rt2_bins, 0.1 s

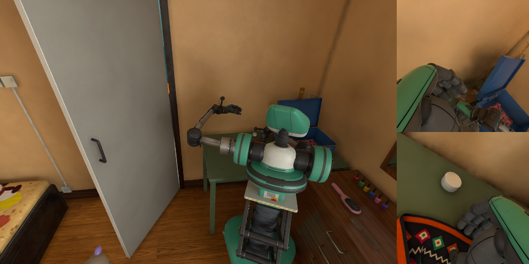R 671 111 15, -1 0 -100, 98 20 -1, 33, tips 14 23 124, 20 71 125, 4 69 125, -12 69 122, -28 71 109. L 508 310 351, 11 -93 -34, -99 -12 0, 50, tips 15 -14 124, 21 -79 125, 4 -79 125, -13 -80 122, -27 -82 109. Base. Camera -916 87 1080, 78 32 -54, 36 -93 -3

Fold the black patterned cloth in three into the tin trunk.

0 128 128 128 128 128 127 192 128 129 128 129 127 128 128 126 128 128 126 128 128 126 128 128 128 128 128 128 128 122 128 128 128 128 128 128 128 128 128 128 128 128 128 128 128 128 128 128
